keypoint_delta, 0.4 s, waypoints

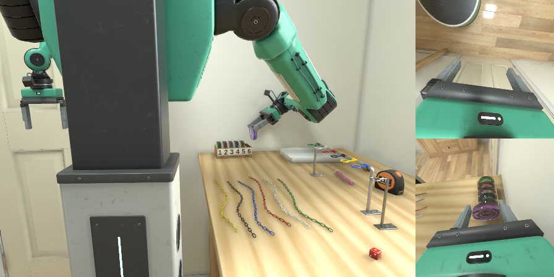R 206 199 1205, -81 57 -12, -17 -3 99, 65. L -540 131 880, 0 100 0, -100 0 -1, 110. Base. Camera 333, 0 20 98, 100 1 0

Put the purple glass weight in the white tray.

R569462483585575525568566500 L500500500 B500500500
